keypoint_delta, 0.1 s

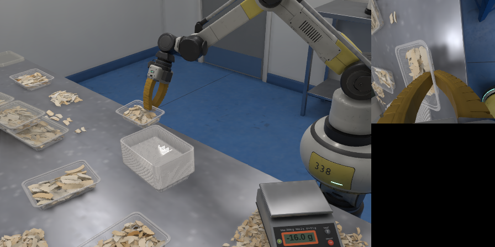R -163 674 1305, -34 87 -35, 61 49 62, 0. Camera 762, -2 49 87, 100 4 0

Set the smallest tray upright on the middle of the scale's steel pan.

R501476500495498497501502503
